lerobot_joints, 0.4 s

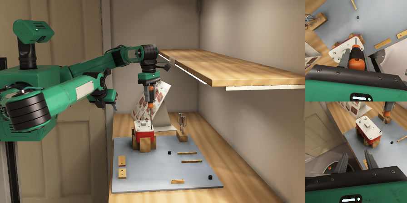R joints 106 64 -92 138 -76 43 1, 419 -96 252, 20 74 -64, 96 -27 -1, 46. L joints 109 19 -91 88 -74 95 -146, 591 24 265, 3 0 -100, -58 -81 -2, 32. Torso joints 608. Base. Camera 595 -1499 577, 0 98 -21, 100 -1 -1
{"right_j1.pos": 106.3, "right_j2.pos": 63.7, "right_j3.pos": -91.6, "right_j4.pos": 138.3, "right_j5.pos": -76.0, "right_j6.pos": 43.3, "right_j7.pos": 0.9, "right_grip.pos": 42, "left_j1.pos": 108.8, "left_j2.pos": 19.2, "left_j3.pos": -90.8, "left_j4.pos": 88.1, "left_j5.pos": -74.3, "left_j6.pos": 95.3, "left_j7.pos": -146.0, "left_grip.pos": 29, "t1.pos": 607.7, "forward.pos": 0.0, "left.pos": 0.0, "turn_left.pos": 0.0}

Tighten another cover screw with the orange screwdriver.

{"right_j1.pos": 106.3, "right_j2.pos": 63.7, "right_j3.pos": -91.6, "right_j4.pos": 138.3, "right_j5.pos": -76.0, "right_j6.pos": 43.3, "right_j7.pos": 1.0, "right_grip.pos": 42, "left_j1.pos": 109.8, "left_j2.pos": 19.1, "left_j3.pos": -91.2, "left_j4.pos": 87.8, "left_j5.pos": -73.5, "left_j6.pos": 95.2, "left_j7.pos": -134.6, "left_grip.pos": 21, "t1.pos": 607.7, "forward.pos": 0.0, "left.pos": 0.0, "turn_left.pos": 0.0}
